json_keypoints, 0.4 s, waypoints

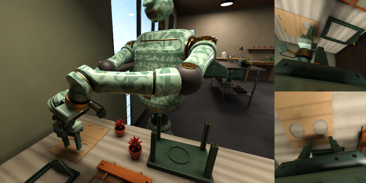R 579 -63 49, -3 1 -100, -49 87 3, 56. L 600 20 192, 23 -44 -87, 88 47 0, 0. Base. Camera 682 460 461, -66 -68 -33, -71 70 0
{"right": {"points": [582.3, -64.6, 168.9, 597.3, -96.4, 47.9, 560.1, -29.7, 49.9]}, "left": {"points": [572.2, 72.8, 295.7, 608.7, 24.5, 191.6, 591.0, 15.2, 191.7]}, "base": [0.0, 0.0, 0.000]}

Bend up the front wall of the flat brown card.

{"right": {"points": [567.0, -62.0, 164.7, 580.4, -90.1, 42.7, 542.0, -24.2, 47.2]}, "left": {"points": [572.2, 72.7, 295.8, 609.0, 24.6, 191.7, 590.7, 15.0, 191.8]}, "base": [0.3, -0.1, 0.001]}
